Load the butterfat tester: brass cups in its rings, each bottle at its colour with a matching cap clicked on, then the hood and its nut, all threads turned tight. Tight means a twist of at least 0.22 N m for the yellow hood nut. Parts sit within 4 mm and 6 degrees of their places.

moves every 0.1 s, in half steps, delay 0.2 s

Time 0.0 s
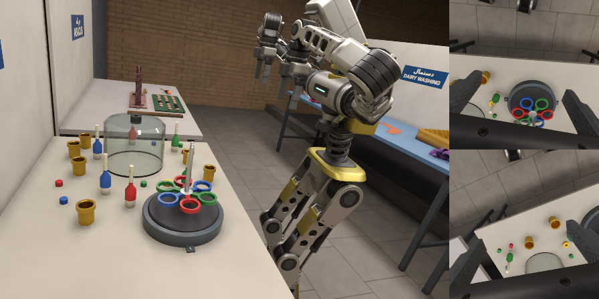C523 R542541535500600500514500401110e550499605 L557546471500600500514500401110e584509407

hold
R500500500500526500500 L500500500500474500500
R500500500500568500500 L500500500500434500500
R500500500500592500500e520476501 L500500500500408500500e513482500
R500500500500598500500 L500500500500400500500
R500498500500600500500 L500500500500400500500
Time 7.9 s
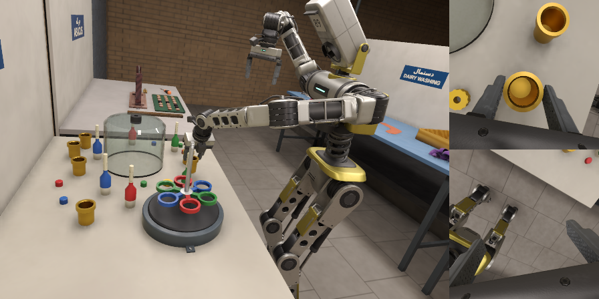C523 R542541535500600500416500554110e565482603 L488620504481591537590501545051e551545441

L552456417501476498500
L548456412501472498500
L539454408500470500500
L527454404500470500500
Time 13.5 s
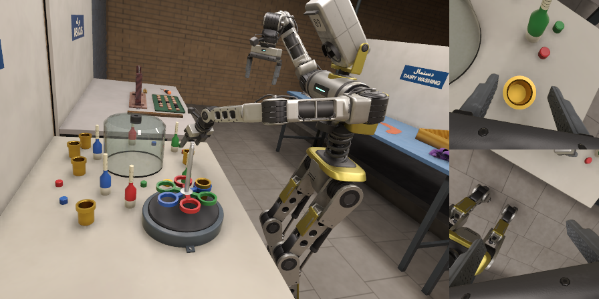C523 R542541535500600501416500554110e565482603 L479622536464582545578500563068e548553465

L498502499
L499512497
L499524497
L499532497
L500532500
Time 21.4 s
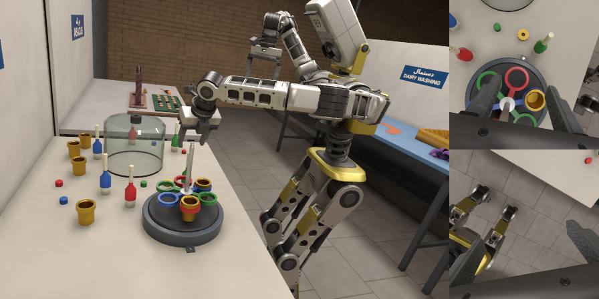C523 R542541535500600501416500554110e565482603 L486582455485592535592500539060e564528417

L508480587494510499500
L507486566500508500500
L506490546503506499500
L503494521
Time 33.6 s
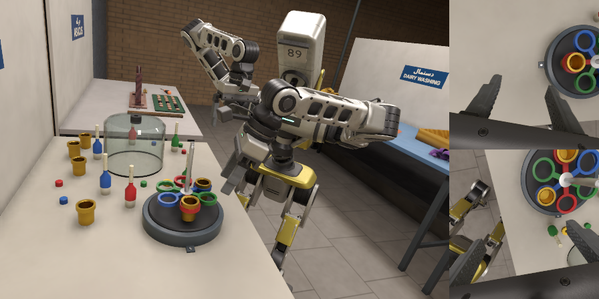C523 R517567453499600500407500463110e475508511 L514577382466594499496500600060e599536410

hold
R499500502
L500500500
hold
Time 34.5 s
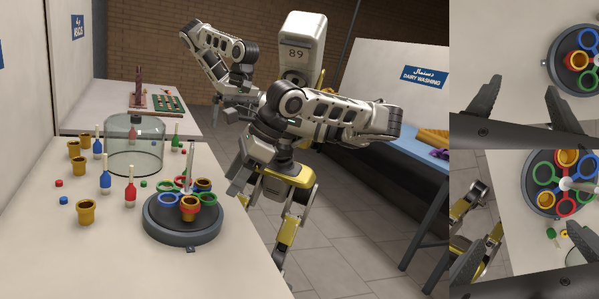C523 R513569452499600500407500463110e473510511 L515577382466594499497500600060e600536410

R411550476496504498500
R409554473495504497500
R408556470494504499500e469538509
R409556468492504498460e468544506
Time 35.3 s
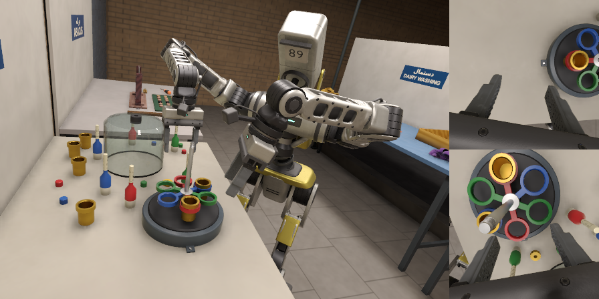C523 R475591439504599490405501468068e456530515 L515577382466594499497500600060e600536410

R412552457480504495500
R412552457478504496500
R413550455476504495500
R413550455474504494500
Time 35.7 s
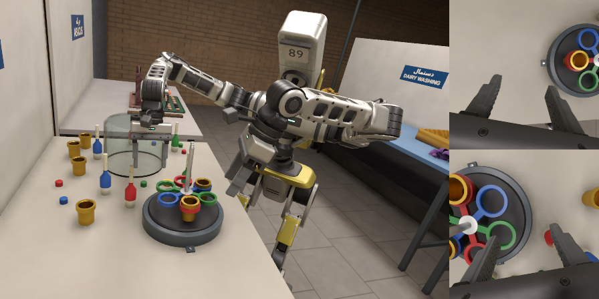C523 R456603430507597476404500471068e452541515 L515577382466594499497500600060e600536410

R410548456472502493500
R409546458472502493500
R413542459472500493500
R418538462474498494500
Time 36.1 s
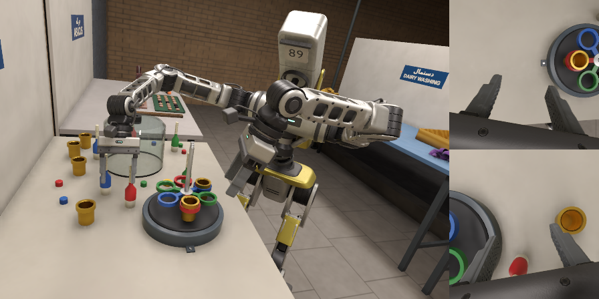C523 R436614421512590458404500473068e450552512 L515577382466594499497500600060e600536410

R437528473480498495500
R460518482487498498500
R481506488492498498500
hold
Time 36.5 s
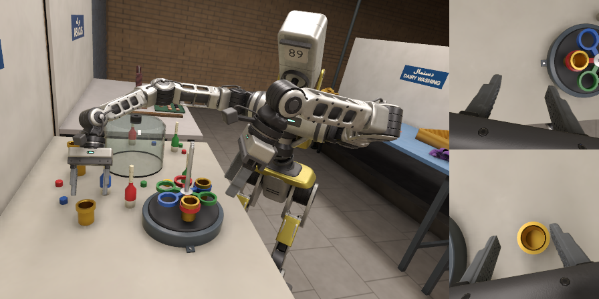C523 R422621416516583446404500472068e451563505 L515577382466594499496500600060e600536410

hold
hold
hold
hold
R501512498
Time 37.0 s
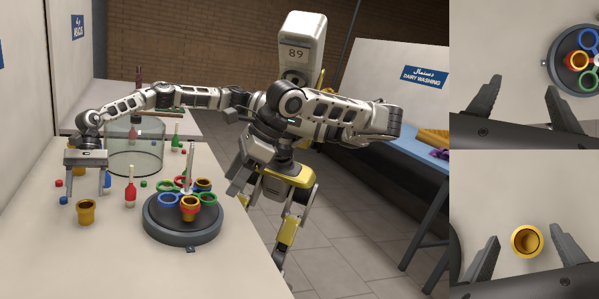C523 R421621415517582445404500471068e451563505 L515577382466594499497500600060e600536410

R502526496
R502532496
R500530500
R502524501
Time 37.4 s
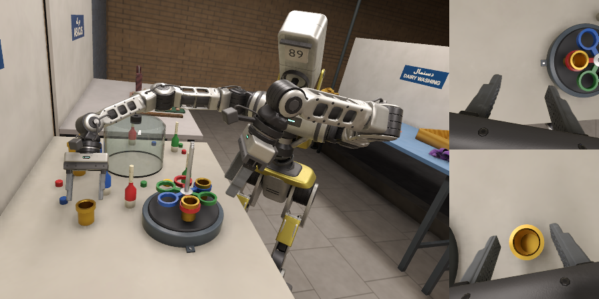C523 R421626414517582445404500471068e452566503 L515577382466594499497500600060e600536410

R500514500499500502460
R500506500499500502460
R500504500500500500460
R500504500503500499490
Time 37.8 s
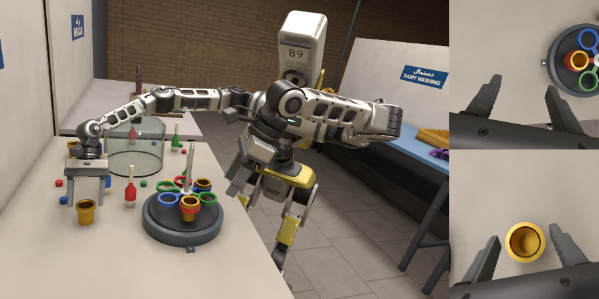C523 R422629414516582445404500471050e452567503 L515577382466594499497500600060e600536410

R500504500502500501490
R500504500500500500490
hold
hold
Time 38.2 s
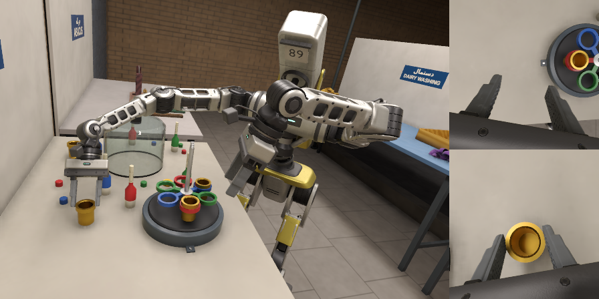C523 R422629414516582445404500471050e452568503 L515577382466594499497500600060e600536410

hold
R500490500
R504472502
R521452503500496500500e491464522
R541440507500492500500
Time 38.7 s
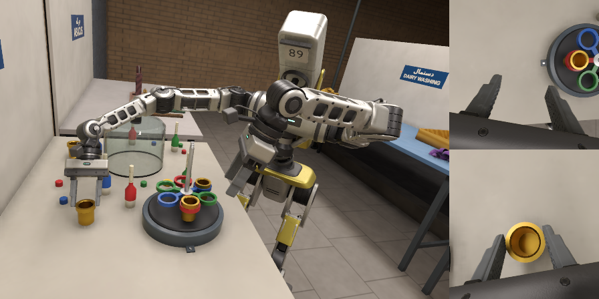C523 R422628414516582445404500471050e452566504 L515577382466594499497500600060e600536410

R562440510500488500500
R578446514500482500500
R587448514501478498500
R588448512501474498500
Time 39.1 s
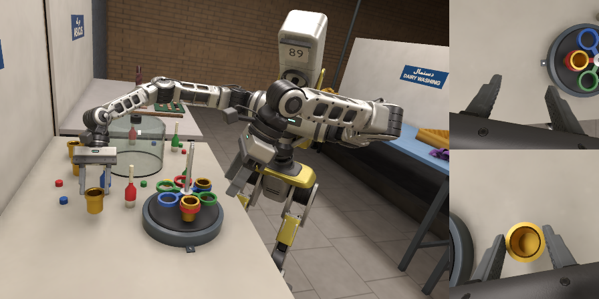C523 R432616416520582446406499465050e449557512 L515577382466594499497500600060e600535410

R588446508500472500500
R588448508500470500500
R593454506501468498500e504478500
R594464504501470498500e505478494
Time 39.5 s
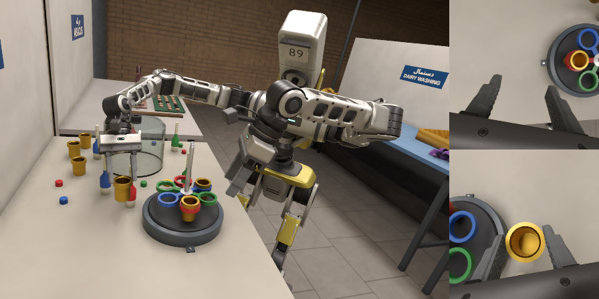C523 R451604419530582451415499447050e449553516 L515577382466594499497500600060e600535410

R591480505500474500500e504488493
R583494508498480499500e502492496
R564504507499488497500
R542504505501494498500
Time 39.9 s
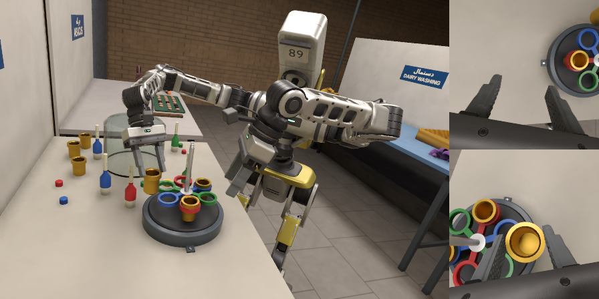C523 R471598420539582459428500431050e450549515 L515577382466594499496500600060e600536410

R521504503500496500500
hold
hold
hold
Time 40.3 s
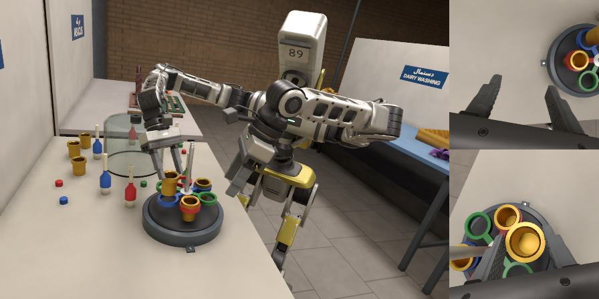C523 R479599421542582461432500427050e450549515 L515577382466594499497500600060e600535410

hold
R500508500
R500516500
R500520500
R500520500
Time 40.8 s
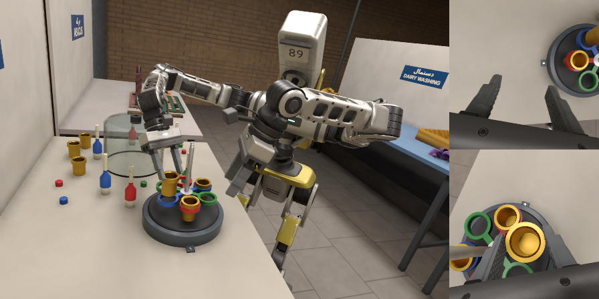C523 R479600421542582461431500427050e450550515 L515577382466594499497500600060e600536410

R500526500
R500532500
R500536500
R500536500
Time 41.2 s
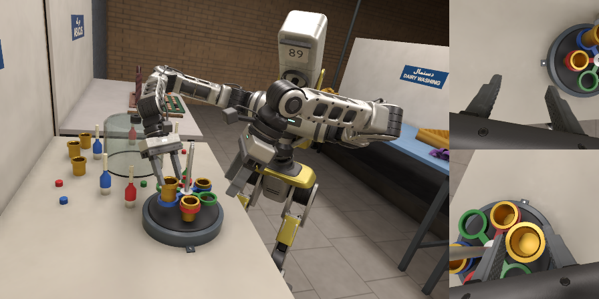C523 R479606421542582460431500427050e450552514 L515577382466594499497500600060e600536410

R500534500
R499526502
R500516500
R500510500500500500510
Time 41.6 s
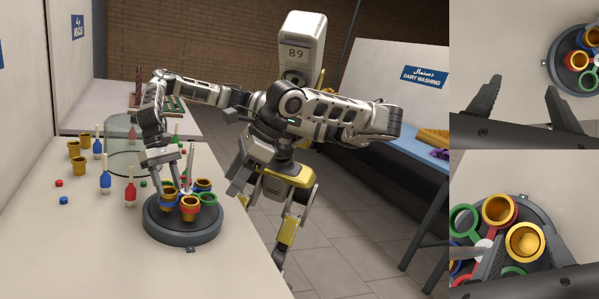C523 R479613421542582461431500427050e449555514 L515577382466594499497500600060e600536410

hold
hold
hold
hold
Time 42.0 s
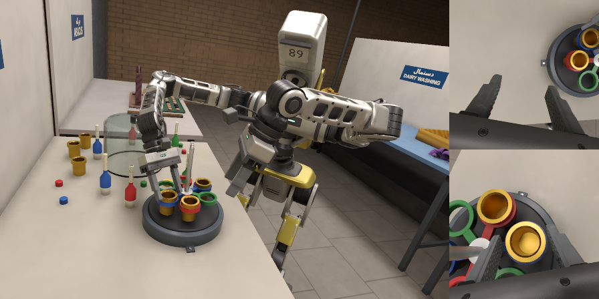C523 R479615421542582460431500427060e449555513 L515577382466594499497500600060e600535410

hold
R500486500
R497470501500502500500
R483464512502506501500
R463468524503512504500
R438474539506520505500e497482547
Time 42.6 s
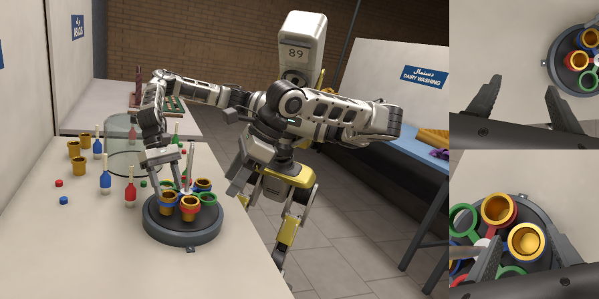C523 R477610422541582460430500429060e449554515 L515577382466594499497500600060e600536410

R420478550508526506500e497488556
R411482554508530506500e498496564
R409486558509530504508e499502560
R409488558511530505500e501502547
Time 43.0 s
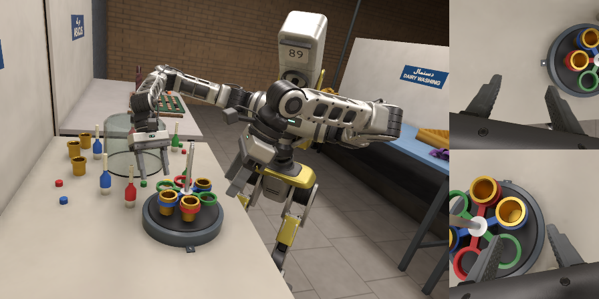C523 R461605432529586458418500443060e448551527 L515577382466594499497500600060e600536410

R407492557513530506500e503502544
R405494556513532506500e503504535
R405494558513532506500e503506530
R405496556513532504500e503504521
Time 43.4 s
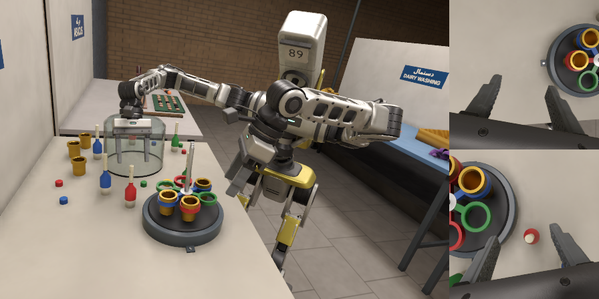C523 R441603445516590459407500463068e449552537 L515577382466594499497500600060e600536410

R405500556513532504500e502502514
R405506556514532503500e503498508
R407512557513532502500
R409520553513534502500
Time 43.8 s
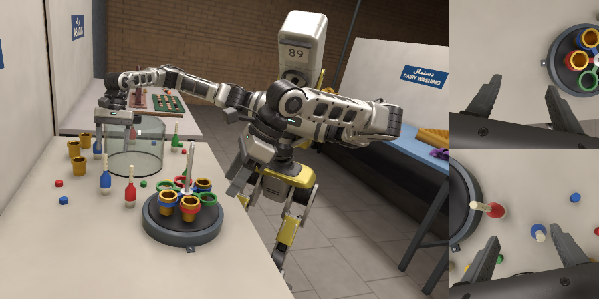C523 R420603457505594466401500487068e449553541 L515577382466594499497500600060e600536410

R412528552511534501500
R414540551509534500500
R420550550506532501500
R426556546504530502500
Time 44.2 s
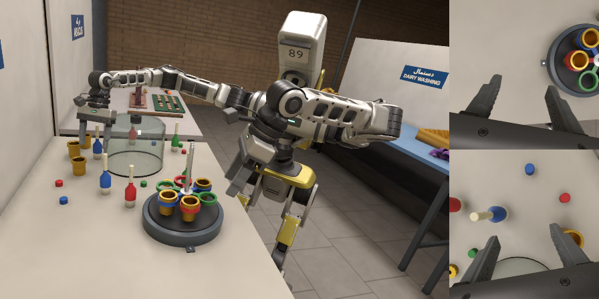C523 R401609469497596474401501513068e449554539 L515577382466594499497500600060e600536410

R435554541500528500500
R453544532499522502500
R470530521499514502500
R487514509
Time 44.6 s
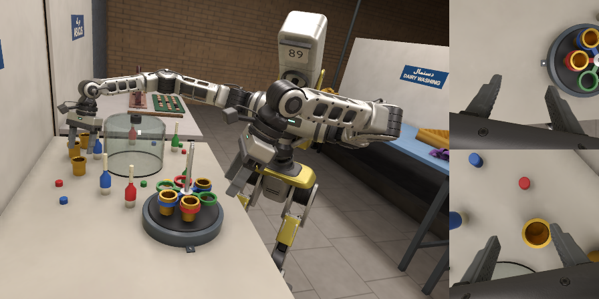C523 R387620478492597476406500533068e448558535 L515577382466594499497500600060e600536410

hold
hold
hold
R500512500
R500526500
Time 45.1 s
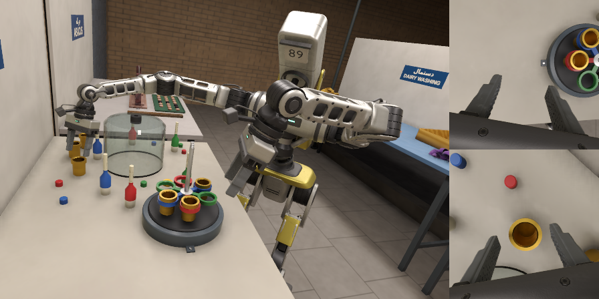C523 R385622479491597476406500535068e448558534 L515577382466594499497500600060e600536410

R501532498
R501530498
R500522500
R499514502500502500460
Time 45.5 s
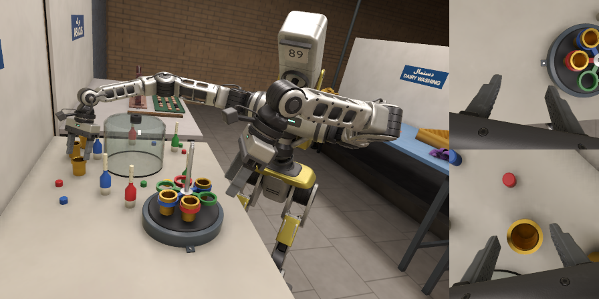C523 R385627479491597476406500535068e448560533 L515577382466594499497500600060e600536410

R500508500500502500460
R500504500500500500460
R502502501500500500490
R502502501500500500490
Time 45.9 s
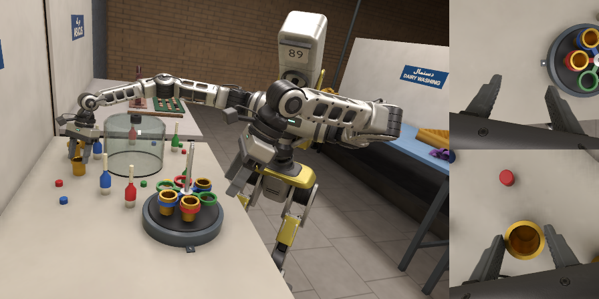C523 R385630479491597476407500536051e448561533 L515577382466594499497500600060e600536410

R500502500500500500490
R500502500
hold
hold
R500484500
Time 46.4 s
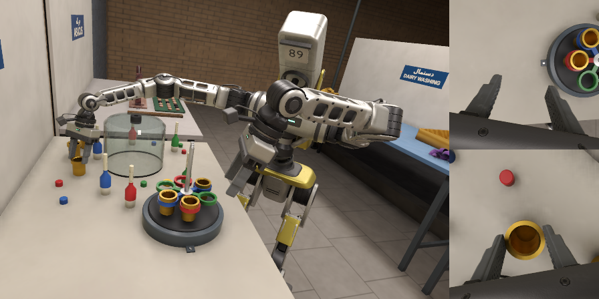C523 R385630479490597476407499536051e448561533 L515577382466594499497500600060e600536410

R503462499e503480508
R514434494
R533416487500504500500
R554416480501506498500
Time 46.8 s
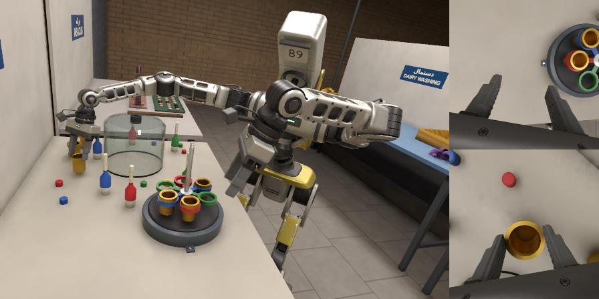C523 R386622478490597476407499536051e448557535 L515577382466594499497500600060e600536410

R574426476501508498500
R588440472500508500500
R595452471498508499500
R601460472499508497500
